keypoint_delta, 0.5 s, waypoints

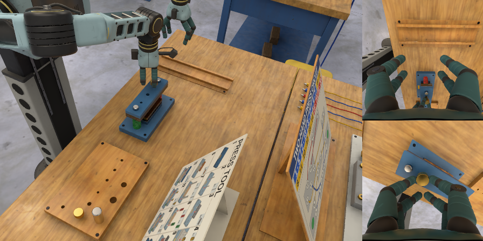R -63 663 769, 0 100 0, 9 0 -100, 21, tips 18 -19 131, 19 19 131, -19 10 128, -19 -8 128. L 29 612 975, 0 100 0, 91 0 -42, 66, tips 19 41 131, 19 -41 131, -19 -41 131, -19 41 131. Camera 803, 5 74 67, 100 -7 0

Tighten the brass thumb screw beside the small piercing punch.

R512500518530499467472500535t500505499i500490497m500500500r500500500 L500500500504500498496500502t500501500i500500500m500500500r500500500
